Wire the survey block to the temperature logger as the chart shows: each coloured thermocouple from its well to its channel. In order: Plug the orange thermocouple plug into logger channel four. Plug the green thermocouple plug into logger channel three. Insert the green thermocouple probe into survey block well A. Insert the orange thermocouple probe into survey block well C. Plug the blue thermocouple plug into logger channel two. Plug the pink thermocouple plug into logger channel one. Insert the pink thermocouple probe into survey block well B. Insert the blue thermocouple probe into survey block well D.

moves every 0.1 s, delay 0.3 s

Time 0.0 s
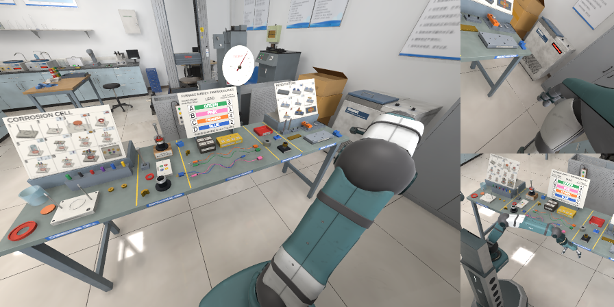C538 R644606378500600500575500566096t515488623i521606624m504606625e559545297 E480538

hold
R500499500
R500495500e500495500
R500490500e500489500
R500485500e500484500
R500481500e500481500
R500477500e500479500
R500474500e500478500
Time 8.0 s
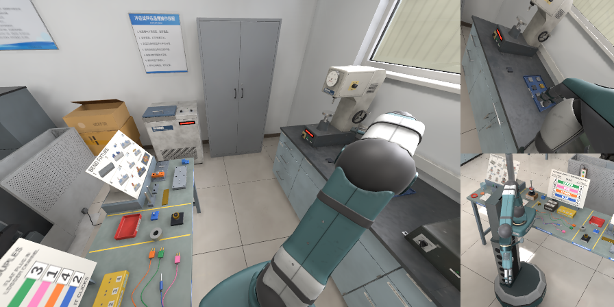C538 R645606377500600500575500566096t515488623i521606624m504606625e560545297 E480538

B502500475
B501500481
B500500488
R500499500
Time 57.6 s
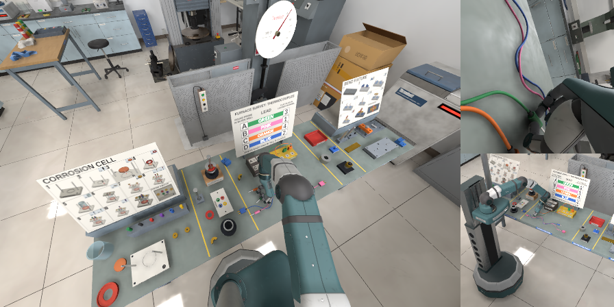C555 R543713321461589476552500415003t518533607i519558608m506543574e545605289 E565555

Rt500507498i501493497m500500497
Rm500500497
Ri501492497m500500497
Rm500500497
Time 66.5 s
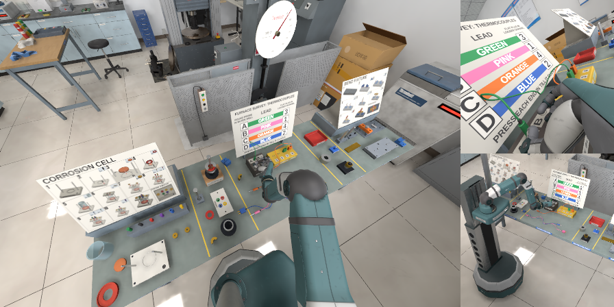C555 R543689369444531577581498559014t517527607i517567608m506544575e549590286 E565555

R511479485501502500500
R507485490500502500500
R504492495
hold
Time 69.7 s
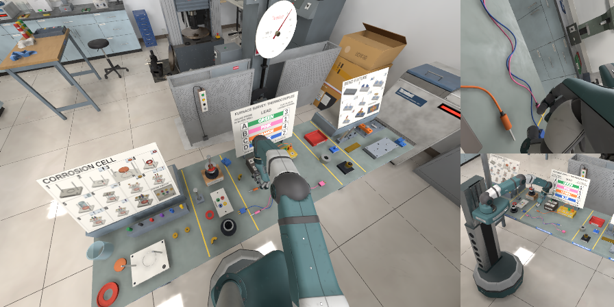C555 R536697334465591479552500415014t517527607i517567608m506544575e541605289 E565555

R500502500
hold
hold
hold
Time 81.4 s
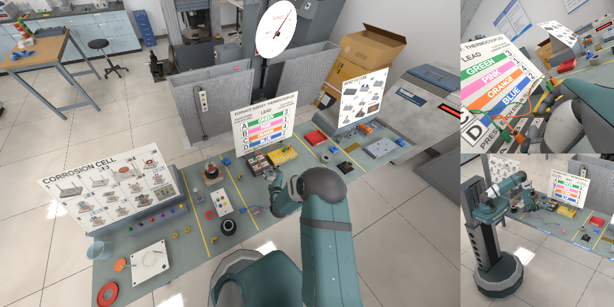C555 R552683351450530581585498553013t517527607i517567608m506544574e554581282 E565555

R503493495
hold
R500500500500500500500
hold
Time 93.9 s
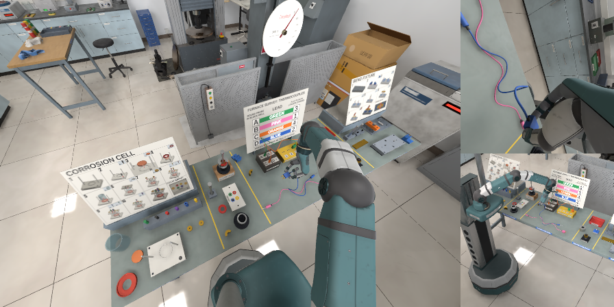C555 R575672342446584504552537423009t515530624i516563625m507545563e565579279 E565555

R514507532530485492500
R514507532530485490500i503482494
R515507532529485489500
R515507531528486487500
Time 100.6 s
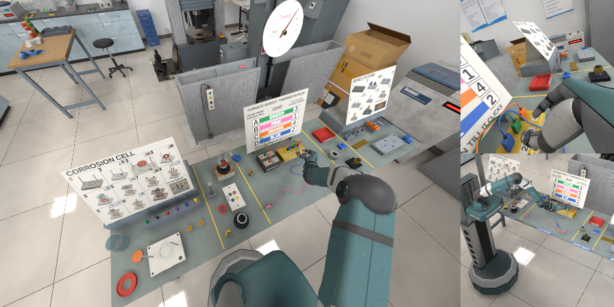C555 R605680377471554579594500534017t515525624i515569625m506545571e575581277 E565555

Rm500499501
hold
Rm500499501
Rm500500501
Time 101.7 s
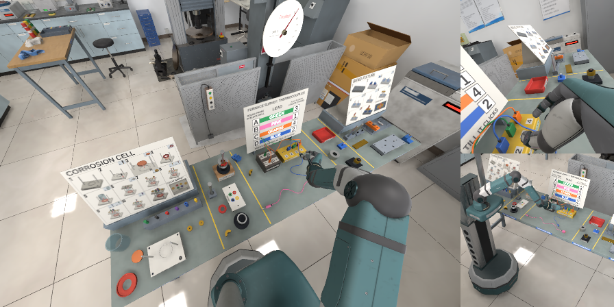C555 R605678374472555579594500533016t515525624i515569625m506544574e575579276 E565555

B533500500
B543500500
B551500500
B557500500
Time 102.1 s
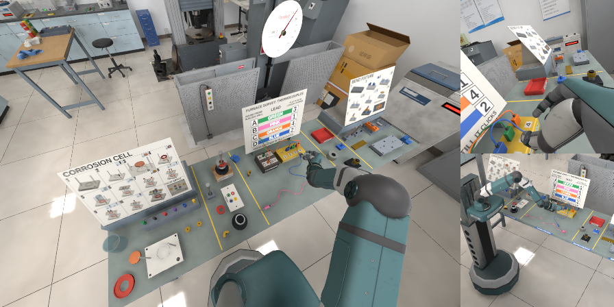C555 R606678374472555579594500533016t515525624i515569625m506544574e577579277 E565555

B563500500
B566500499
B567500499
B566500500
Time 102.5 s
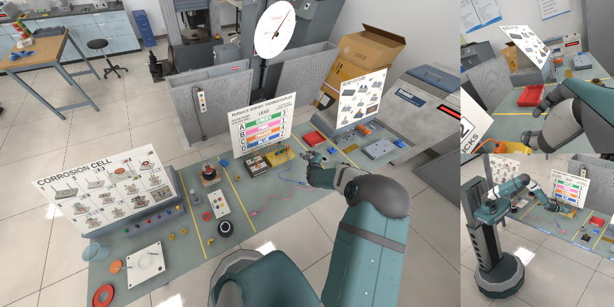C555 R606678374472555579594500533016t515525624i515569625m506544574e578579278 E565555

B562500500
B557500500
B551500500
B542500500
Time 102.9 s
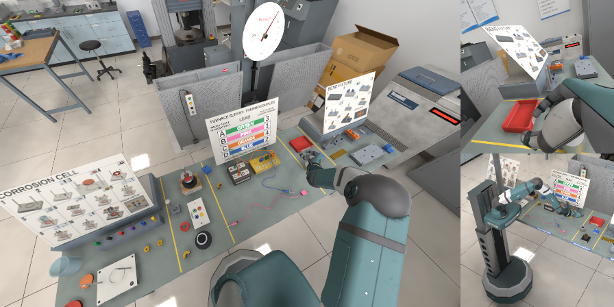C555 R605678374472555579594500533016t515525624i515569625m506544574e578579277 E565555

B532500499
B521500499
B510500500
hold
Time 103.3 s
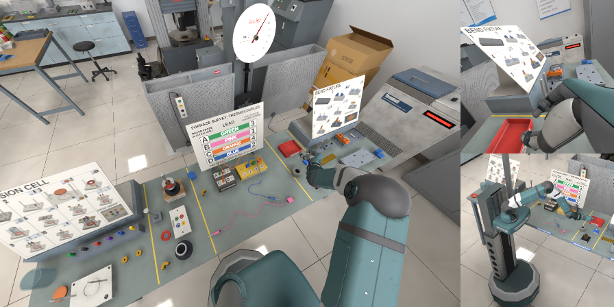C555 R605678374472555579594501533016t515525624i515569625m506544574e575579276 E565555

hold
hold
hold
R497500495498497496500t500494500i500505500
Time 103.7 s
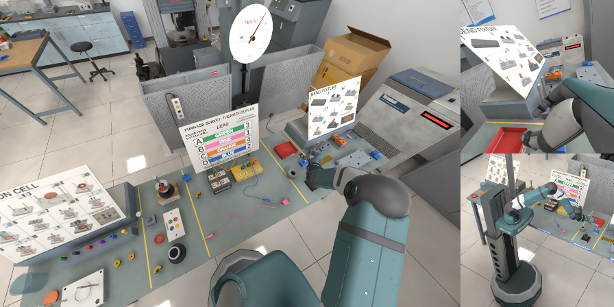C555 R605678374472555579594500533016t515525624i515569625m506544574e575579276 E565555

R493501488495494491500
R491501482492492486500
R489502479490489482500i500502500
R485503475488486479500
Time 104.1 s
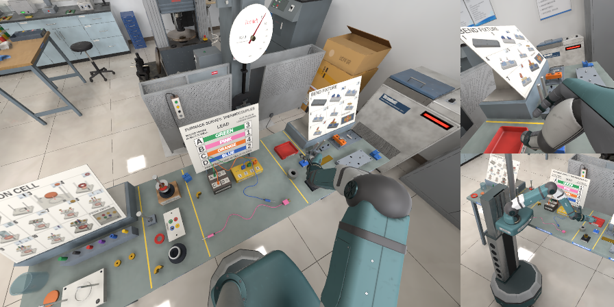C555 R604678372473558577593497536020t515522624i515571625m506544574e574577275 E565555

R482503471486484477500
R481503470486483476500
R481504470486482476500
R481505470487481476500
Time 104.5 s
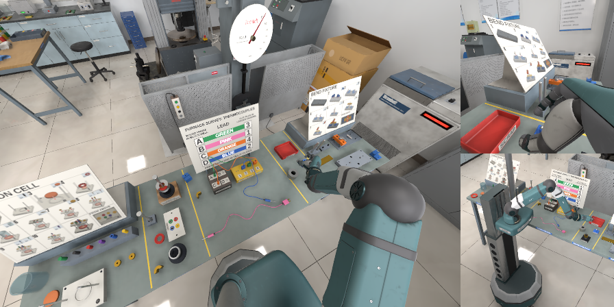C555 R600680362480576562582479553025t515519624i515574625m506544574e572570272 E565555

R481505470487481476500
R481505470487480476500
R481505471487480477500
R481506471488480477500
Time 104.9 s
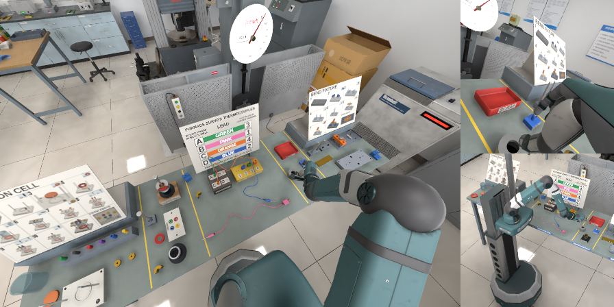C555 R593683348497591541554467578025t515519624i515574625m506544574e569564268 E565555

R482506470488479477500
R482506469488479478500
R482506470489479478500
R482507470490478478500
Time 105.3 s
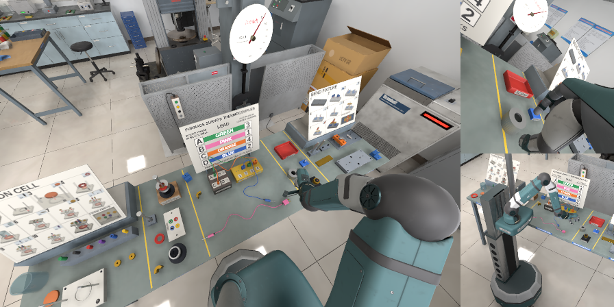C555 R586685334520594526516470594025t515519624i515574625m506544574e565559266 E565555

R483508471491479479500
R486512475492481482500
R489517480493485486500
R493520488496491492500
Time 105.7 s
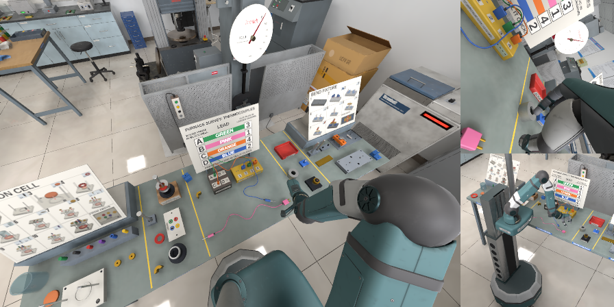C555 R579688321544587523477487596025t515519624i515574625m506544574e561557265 E565555

R497519495
R500511499
hold
R500500500
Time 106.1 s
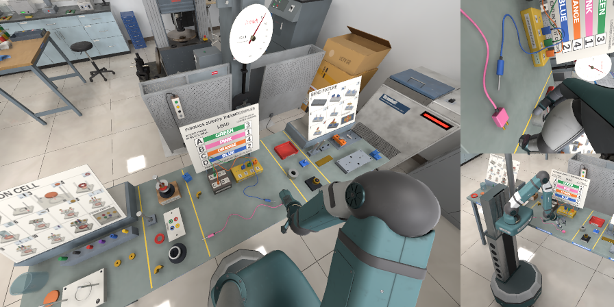C555 R575695314554580525458500591025t515519624i515574625m506544574e561563270 E565555

hold
R499501501
R498509501499500501500
R497517501499501502500
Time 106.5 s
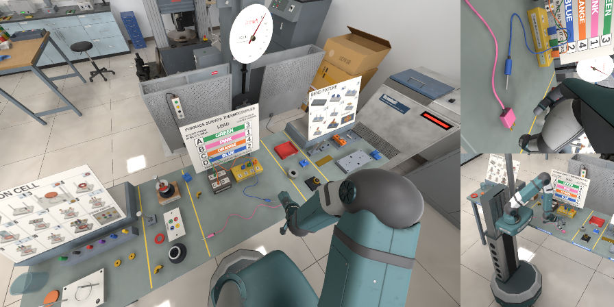C555 R575697314554580525458500591025t515519624i515574625m506544574e561564271 E565555

R497522501499501502500
R497523501
R498519500500500501500
R499513500
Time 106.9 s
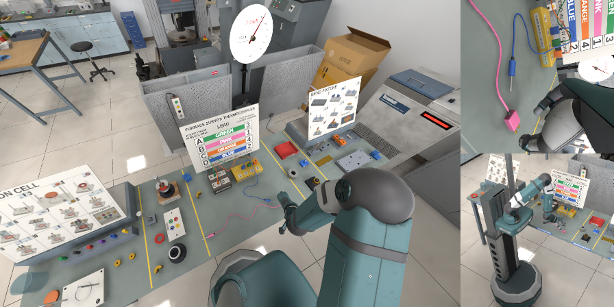C555 R575702314553582524459500591025t515519624i515574625m506544574e561569275 E565555

R499507500
hold
R500500500
hold
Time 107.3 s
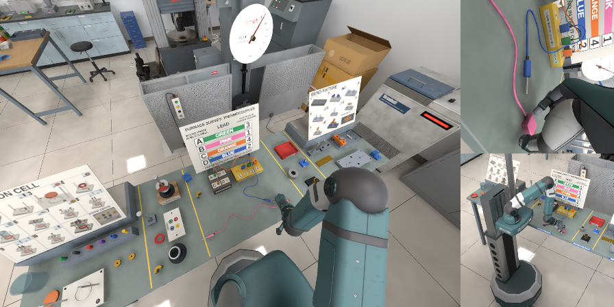C555 R574709314552582523459500591025t515519624i515574625m506544574e562575278 E565555

Rt500505500i500495500
hold
Rt500505500i500495500
Rt500504500i500495500
Rt500504500i500495500
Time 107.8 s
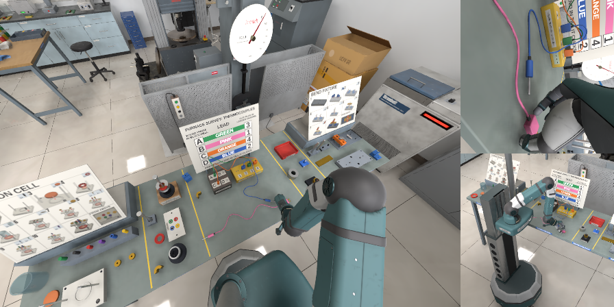C555 R574709314552582523459500591020t515522624i515571625m506544574e562575278 E565555

Ri500494500
Rt500504500i500494500
Rt500504500i500494500
Rt500499500i500498499
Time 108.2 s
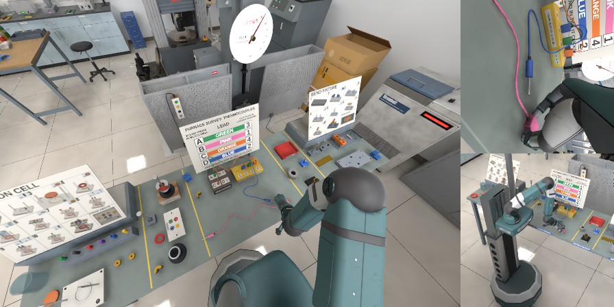C555 R574709314552582524459500591013t515527624i515566626m506544574e562575278 E565555

Rt501505499i501492498m500500499
Rt501511497i502488496m500500497
Rt501509498i501492498
Rt501507498i501494498m500500497
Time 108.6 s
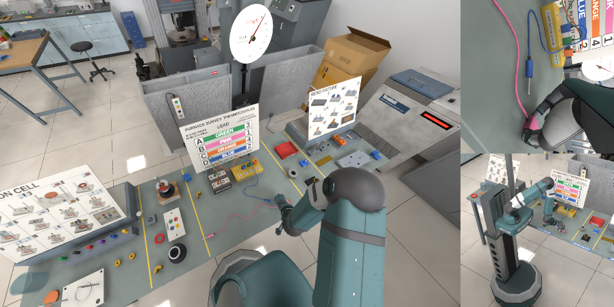C555 R574709314552582524459500591012t515527624i515563626m506544574e562575278 E565555

Rm500500497
Rm500500497
R500499500m500500497
R500492500
R500483500m500500497
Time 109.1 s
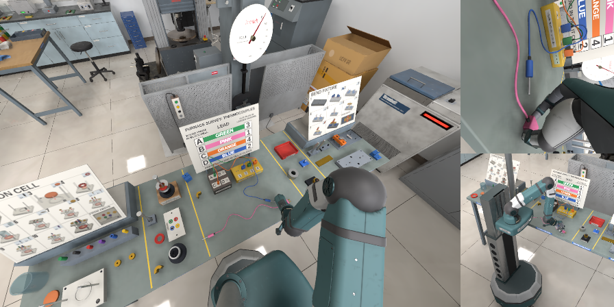C555 R574709314552582523459500591011t515528624i515562625m507544569e562575278 E565555

R500472500
R498463500m500500497
R495453501500499500500
R491445503500497500500
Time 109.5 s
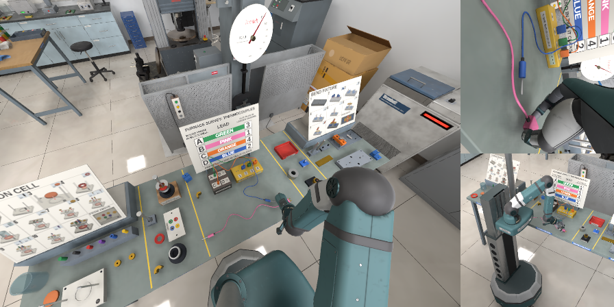C555 R574702314552582524459500591011t515528624i515562625m507544566e561568274 E565555

R488440503499497500500t501507498i501493498
R487440503499497500500t501509498i501491498m500501499
R488446504500497500500t501511498i502490497
R490456503500497500500t501512497i502488496
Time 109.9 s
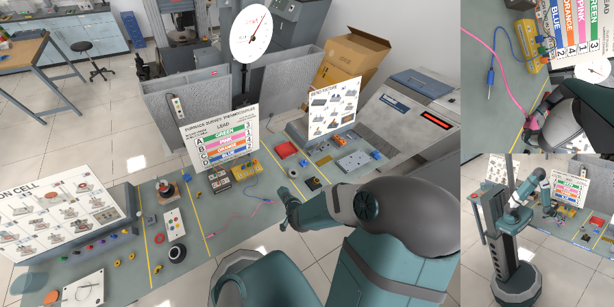C555 R570679315551582525456500590011t515528624i515562625m507544564e555548256 E565555

R492467503500498500500t501513497i502487496
R495477502t501512497i501489497
R498489501t501507498i501494498m500500499
R499497501t501506499
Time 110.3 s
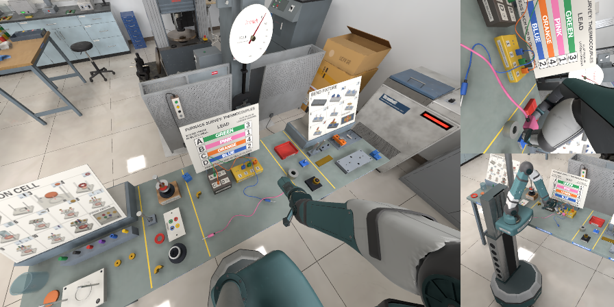C555 R566660317550582527452500588010t515528624i516562625m507545563e550537237 E565555

Rm500500501
Rt500506499
hold
hold
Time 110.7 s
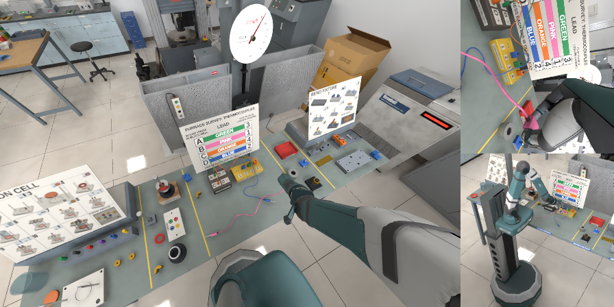C555 R565657317549582527452500588011t516528624i516562625m507545563e549535234 E565555

B499500500
B493500500
B483500500
B471500500
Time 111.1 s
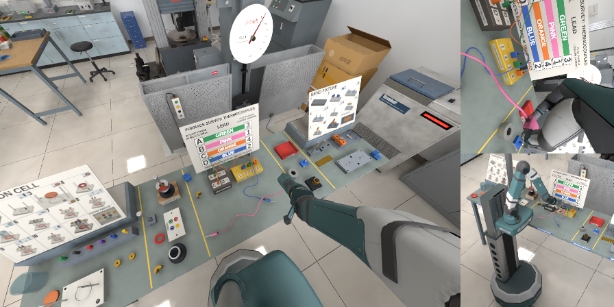C555 R565657317549582527452500588011t515528624i516562625m507545564e549535234 E565555

B461500500
R499499499 B452500500
B445500500
B440500500
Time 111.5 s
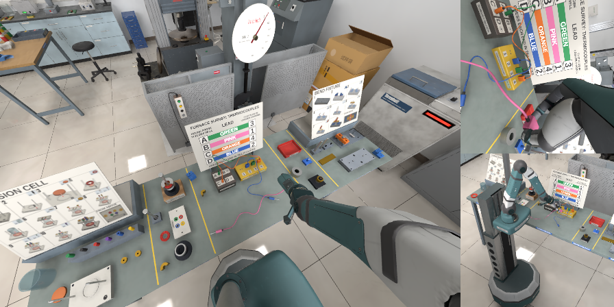C555 R565657317549583527452500588011t515528624i516562625m507545564e549535234 E565555

B436500500
B434500500
B433500500
B435500500
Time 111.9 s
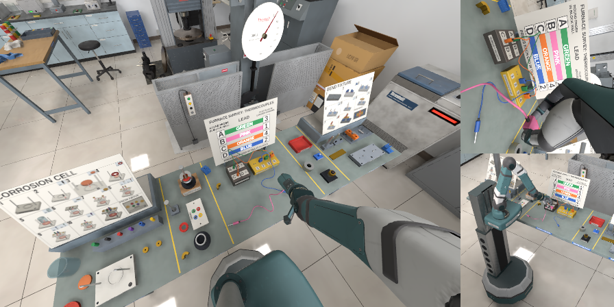C555 R565657317549582527452500588011t515528624i516562625m507545564e549535234 E565555

B439500500
B444500500
B451500500
Rt501507498i500495499 B460500500
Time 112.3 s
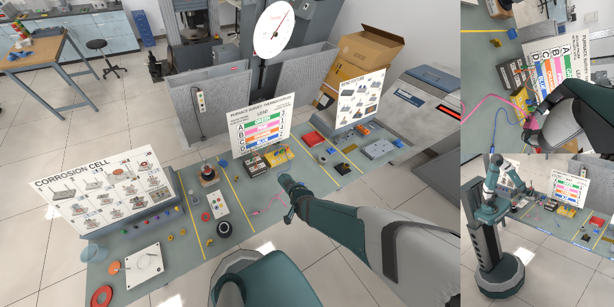C555 R565657317550582528452500588011t515528624i516562625m507545564e550535234 E565555

B470500500
B481500500
B492500500
Ri501493498
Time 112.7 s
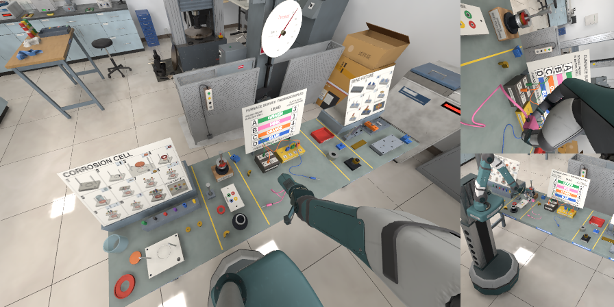C555 R565657317550582528452500588011t516528624i515563625m507545564e550535235 E565555

hold
hold
hold
hold
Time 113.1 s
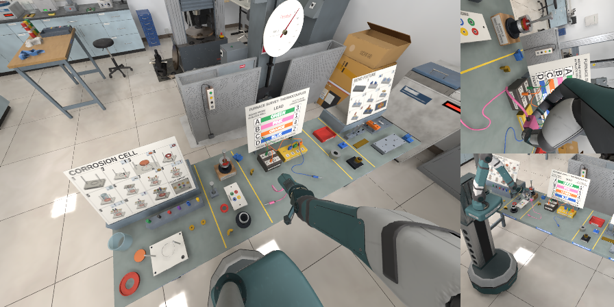C555 R565657317549582527452500588011t516528624i515563625m507545564e549535234 E565555

hold
R503502506501504504500t500507498i501492498
R505504514503509508500t500508498m500500499
R508507522504513512500
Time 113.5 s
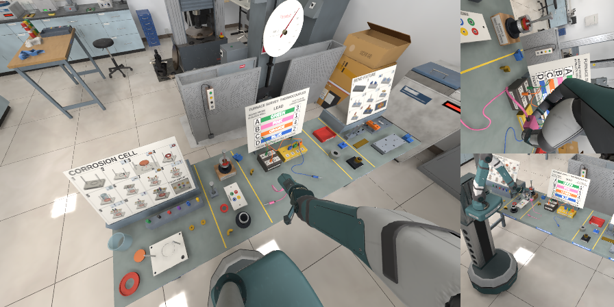C555 R565657317549582527452500588011t516528624i515563625m507545564e549535234 E565555

R511508527505516515500
R513510531507519519500t501509498i502490497
R514511535509521521500t501511498i502488497
R516513538509522523500t501513497i502487496
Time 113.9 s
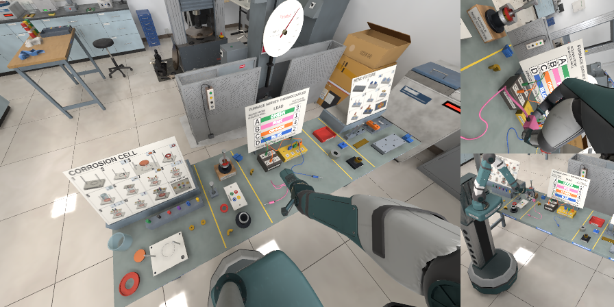C555 R568660325539589524470488595011t515529624i515563625m507545563e552539242 E565555

R516513538510522523500t501515496i502485495
R516513537511521524500t501517495i502483494
R516513537511521524500t501519494i503482493
R516514538511520524500
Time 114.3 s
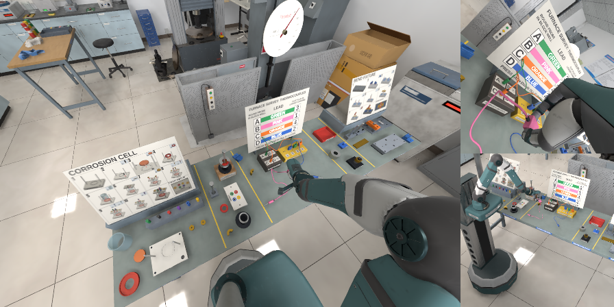C555 R573665342516595527508472596010t515529624i515562625m507545563e556547255 E565555

R517514538511519524500t502518494i503482494
R517515537512519525500
R517515537512519525500
R517516538512518526500
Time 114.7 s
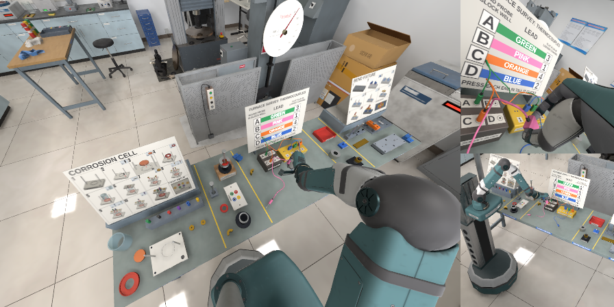C555 R579671359492591540547468583010t515529624i515562625m507545563e561559266 E565555

R517516538513517526500
R516516537513516525500
R516517536513515525500
R512521532510512521500
